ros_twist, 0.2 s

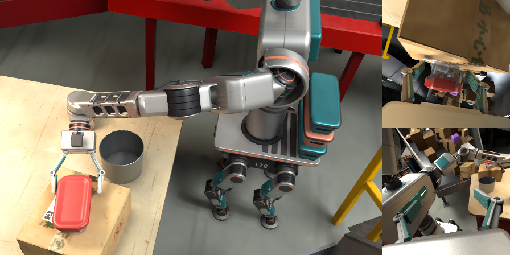R 389 -55 1213, -40 88 -25, 92 39 -11, 144. L 627 721 972, -19 88 -44, -98 -21 0, 118. Camera 270 1366 2142, 4 -63 -77, -98 -16 8

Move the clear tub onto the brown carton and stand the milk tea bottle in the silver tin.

right_twist: {linear: {x: 0.000, y: 0.000, z: 0.000}, angular: {x: 0.00, y: 0.00, z: 0.00}}
right_gripper: {position: 0.144}
left_twist: {linear: {x: 0.000, y: 0.000, z: 0.000}, angular: {x: 0.00, y: 0.00, z: 0.00}}
left_gripper: {position: 0.118}
